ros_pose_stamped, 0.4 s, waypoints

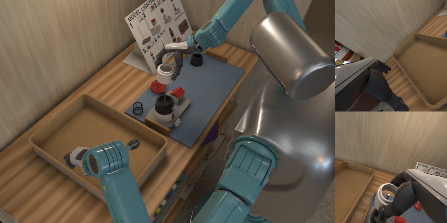R 481 -24 271, 10 41 -91, 97 -24 0, 61, tips 15 7 124, 21 83 125, 4 83 125. L 443 422 247, 0 0 -100, -100 0 0, 96, tips 15 12 123, 21 -106 124, 4 -106 125. Base. Camera 85 647 975, 32 -56 -77, -84 -53 4
right_pose: {position: {x: 0.4813, y: -0.0244, z: 0.2710}, orientation: {x: -0.768, y: -0.604, z: -0.168, w: 0.132}}
right_gripper: {position: 0.0606}
right_thumb: {thumb_x: 0.0152, thumb_y: 0.0074, thumb_z: 0.1244}
right_index: {index_x: 0.0214, index_y: 0.0825, index_z: 0.1252}
right_middle: {middle_x: 0.0038, middle_y: 0.0834, middle_z: 0.1249}
left_pose: {position: {x: 0.4429, y: 0.4224, z: 0.2467}, orientation: {x: -0.707, y: 0.707, z: 0.000, w: 0.000}}
left_gripper: {position: 0.0960}
left_thumb: {thumb_x: 0.0151, thumb_y: 0.0120, thumb_z: 0.1231}
left_index: {index_x: 0.0212, index_y: -0.1056, index_z: 0.1242}
left_middle: {middle_x: 0.0041, middle_y: -0.1062, middle_z: 0.1253}
base: {forward: 0.0000, left: 0.0000, turn_left: 0.000}

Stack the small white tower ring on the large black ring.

right_pose: {position: {x: 0.4804, y: -0.0241, z: 0.1885}, orientation: {x: -0.767, y: -0.604, z: -0.168, w: 0.133}}
right_gripper: {position: 0.0461}
right_thumb: {thumb_x: 0.0160, thumb_y: 0.0241, thumb_z: 0.1234}
right_index: {index_x: 0.0210, index_y: 0.0715, index_z: 0.1242}
right_middle: {middle_x: 0.0039, middle_y: 0.0776, middle_z: 0.1240}
left_pose: {position: {x: 0.4429, y: 0.4222, z: 0.2468}, orientation: {x: -0.707, y: 0.707, z: 0.000, w: 0.000}}
base: {forward: -0.0001, left: -0.0002, turn_left: 0.000}
